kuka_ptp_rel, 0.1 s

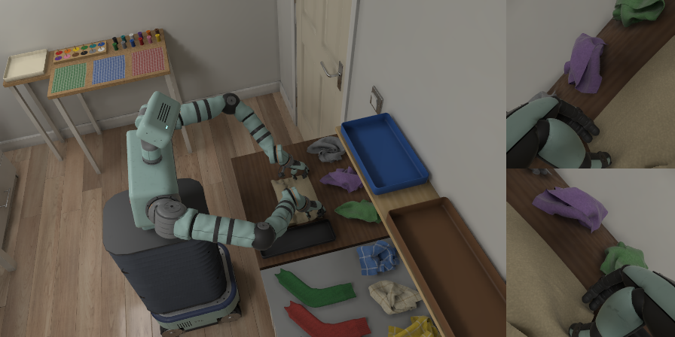R joints 83 43 -91 82 60 -60 97, 624 -131 773, 0 0 -100, 100 0 0, 28, tips 13 19 105, 18 59 105, 4 60 105. L joints 94 34 -107 78 64 -54 106, 626 81 772, 1 0 -100, -100 1 -1, 23, tips 13 -22 104, 18 -58 105, 4 -58 105. Torso joints 202. Base. Camera 283 -1055 2262, 8 64 -76, 97 -22 -9

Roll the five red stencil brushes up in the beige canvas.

R: GRIP(27.9)
L: GRIP(28.2)
